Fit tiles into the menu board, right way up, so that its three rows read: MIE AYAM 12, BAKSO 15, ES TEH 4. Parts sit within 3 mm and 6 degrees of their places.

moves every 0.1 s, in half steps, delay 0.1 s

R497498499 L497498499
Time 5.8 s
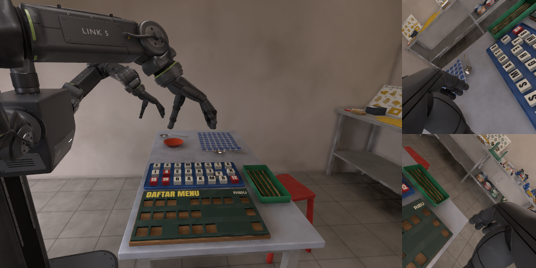C519 R495539371500600500597500525081t513490603i518589604m503590605r489590602l476588586e417500313 L444564485500600500403500475081t513510603i518411604m503410605r489410602l476412586e367515533

hold
Ri501500500r500491501l500498501
Rm501500500r500464495l502480506
Ri502500500m502500500r502447472l505455497
Rr502458456l506449473 L498500501
Rr502482464l503470461
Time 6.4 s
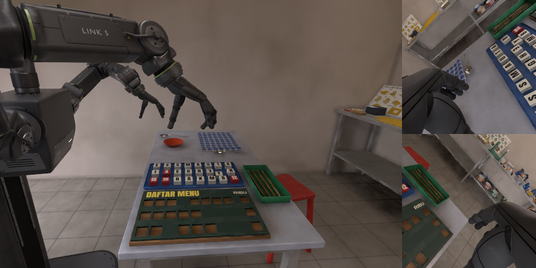C519 R495539371500600500597500525081t513490603i519589604m504590605r490551595l478564591e417500313 L444564485500600500403500475081t513510603i518411604m503410605r489410602l476412586e367515533

Rl502491469
Rl500500489
Rr500501496l501500496
R498500501 L497498499
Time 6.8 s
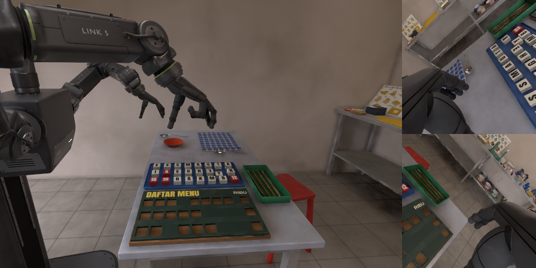C519 R495539371500600500597500525081t513489603i520589604m505590605r491533559l482532552e417500313 L444564485500600500403500475081t513510603i518411604m503410605r489410602l476412586e367515533

Rr500500498 L497494499
Rl500500499e502494499 L497490499e502490499
R497500499 L500486500e501486502
Re503484496 L500480500e502480499
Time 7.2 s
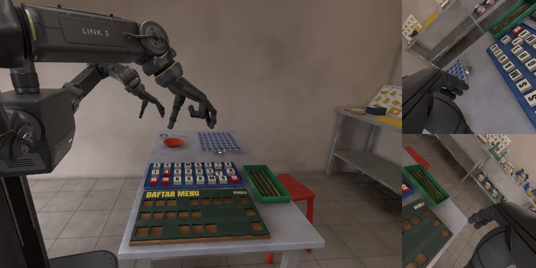C519 R495539371500600500597500525081t513489603i520589604m505590605r492534556l482532550e417500313 L444564485500600500403500475081t513510603i518411604m503410605r489410602l476412586e367515533

Re504482496 L497476499e502476499
Re504478496 L497472499e502472499
Re504476496 L497468499e502468499
Re507472496 L498464501e502464499
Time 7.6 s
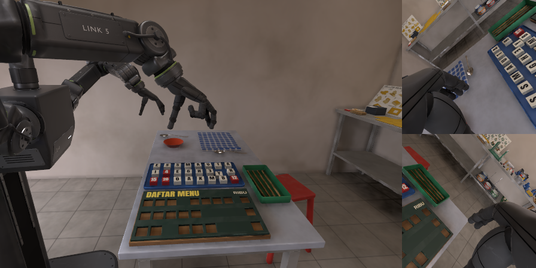C519 R495540371500600500597500525081t513489603i520589604m505590605r492533556l482532550e418497312 L444560485500600500403500475081t513510603i518411604m503410605r489410602l476412586e367511533

Re507470496 L498458501e502458499
Re509466496 L497454499e502454499
Re509462496 L497452499e502452499
R497500499e510460497 L497450499e502450499
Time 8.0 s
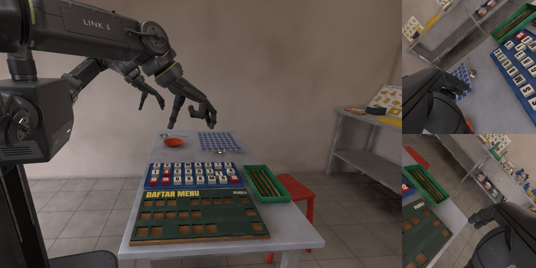C519 R495540371500600500597500525081t513489603i520589604m505590605r492533556l482532550e418493312 L444554485500600500403500475081t513510603i518411604m503410605r489410602l476412586e367505533

Re510460497 L497446499e502448499
Re513460498 L498444501e502448499
Re513458498 L498442501e502446499
Re513456500 L498440501e500444500
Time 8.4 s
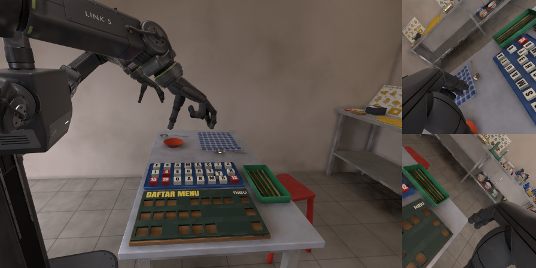C519 R495540371500600500597500525081t513489603i520589604m505590605r492533556l482532550e420486311 L444545485500600500403500475081t513510603i518411604m503410605r489410602l476412586e367496533

Re514456502 L497440499e502444499
Re514456502 L497438499e502444499
Re517458503 L497438499e502444499
Re517458503 L497442499e502444499
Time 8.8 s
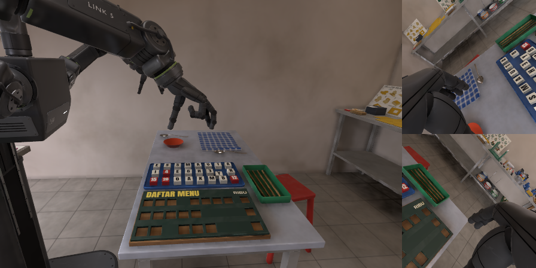C519 R495540371500600500597500525081t513489603i520589604m505590605r492533556l482532550e422479311 L444535485500600500403500475081t513510603i518411604m503410605r489410602l476412586e367487533

Re518458505 L497442499e502444499
Re518458505 L497446499e502444499
Re520460504 L498444501e502444499
Re521460505 L498446501e502444499
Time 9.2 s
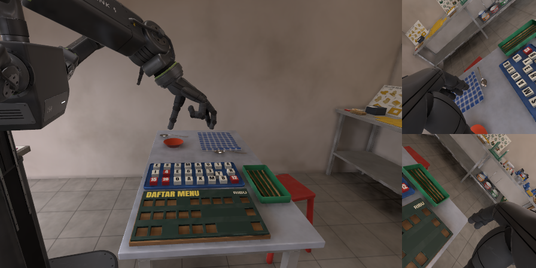C519 R495540371500600500597500525081t513489603i520589604m505590605r492533556l482532550e424472311 L444526485500600500403500475081t513510603i518411604m503410605r489410602l476412586e367478533

Re521462505 L498448501e502446499
Re521464505 L497450499e503448501
Re522466505 L497454499e503448501
Re521468503 L497456499e504450500
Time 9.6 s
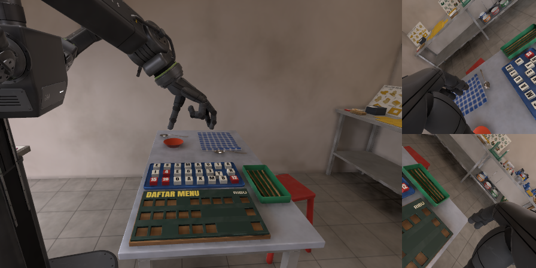C519 R495540371500600500597500525081t513489603i520589604m505590605r492533556l482532550e427465312 L444517485500600500403500475081t513510603i518411604m503410605r489410602l476412586e367469533

Re520474504 L497460499e503456501
R498498501e517478503 L497464499e503462501
R498496501e513484503 L497470499e502468499
Re510486502 L498474501e502474499
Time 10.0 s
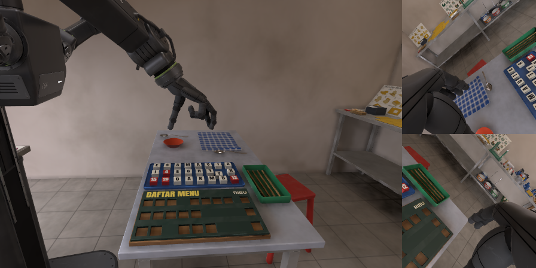C519 R495540371500600500597500525081t513489603i520589604m505590605r492533556l482532550e431461312 L444510485500600500403500475081t513510603i518411604m503410605r489410602l476412586e367461533

Re508490503 L498478501e502480499
L498482501e502484499
L497488499e502488499
L497492499
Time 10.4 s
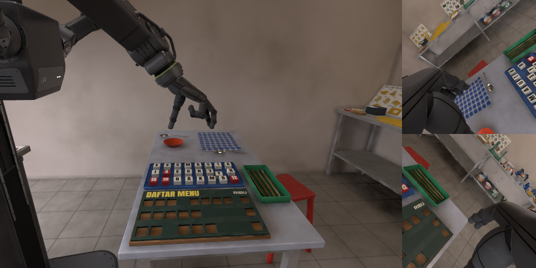C519 R495540371500600500597500525081t513489603i520589604m505590605r492533556l482532550e432459312 L444507485500600500403500475081t513510603i518411604m503410605r489410602l476412586e367458533

hold
hold
hold
B503501499
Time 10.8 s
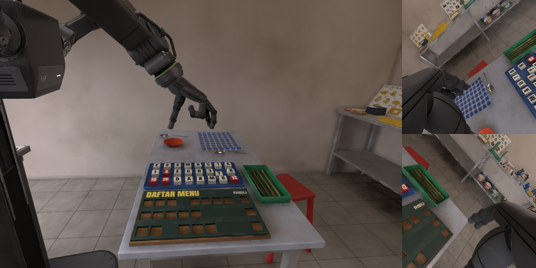C519 R495540371500600500597500525081t513489603i520589604m505590605r492533556l482532550e432458312 L444506485500600500403500475081t513510603i518411604m503410605r489410602l476412586e367457533

B509502497
B518504495
B528506492
B537508489
